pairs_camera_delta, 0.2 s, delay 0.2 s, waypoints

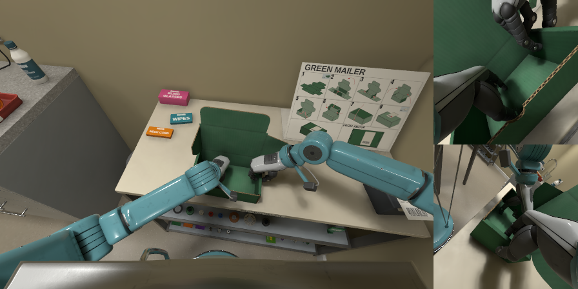R 140 114 613, 1 58 81, -98 -17 13, 8, tips 14 28 124, 17 56 123, 7 45 60. L 17 118 661, 1 58 82, -34 77 -54, 37, tips 17 -10 124, 15 -81 126, 6 -44 74. Base. Head 0 54. Camera 623, 0 -58 -81

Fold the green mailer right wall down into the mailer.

R: position x=-2 y=-25 z=-31 rotation rx=+0.0 ry=+1.1 rz=+2.3 grip=+14 thumb thumb_x=+1 thumb_y=-8 thumb_z=+0 index index_x=-2 index_y=+17 index_z=+2 middle middle_x=+0 middle_y=-2 middle_z=+9 | L: position x=-4 y=+8 z=+8 rotation rx=-0.3 ry=-0.2 rz=+0.8 grip=-2 thumb thumb_x=-2 thumb_y=-2 thumb_z=+0 index index_x=+0 index_y=-2 index_z=+0 middle middle_x=+0 middle_y=+0 middle_z=+0 | base forward=+0 left=+0 turn_left=+0.0
